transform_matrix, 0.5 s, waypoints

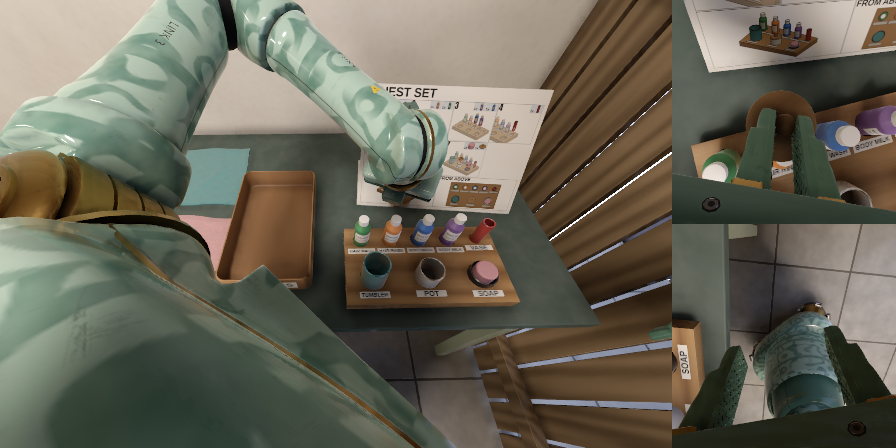R 448 -262 1009, -2 -1 -100, -47 -88 1, 59. L 454 175 1005, 52 15 -84, 29 -96 1, 14. Base. Head 42 55. Camera 124 48 1353, 43 39 -82, 67 -74 0
right matrix: 0.882 -0.472 -0.017 0.448 -0.472 -0.882 -0.006 -0.262 -0.012 0.013 -1.000 1.009; gripper: 0.059
left matrix: 0.806 0.289 0.518 0.454 0.246 -0.957 0.151 0.175 0.539 0.005 -0.842 1.005; gripper: 0.014
base: 0.000 0.000 0.000
head: 0.731 0.955

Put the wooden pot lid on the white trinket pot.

right matrix: 0.881 -0.472 -0.017 0.448 -0.472 -0.882 -0.005 -0.263 -0.013 0.012 -1.000 1.009
left matrix: 0.803 0.300 0.515 0.421 0.255 -0.954 0.159 0.049 0.539 0.004 -0.842 0.980; gripper: 0.011
